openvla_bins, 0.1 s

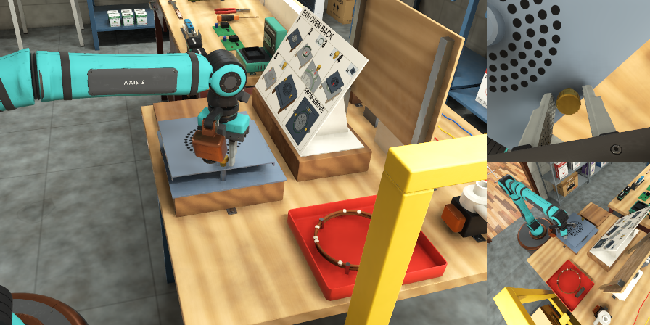R -50 -10 1141, -3 81 59, 95 21 -24, 34. Camera 1649, 3 -81 -59

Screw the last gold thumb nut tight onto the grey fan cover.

128 128 128 130 93 103 78
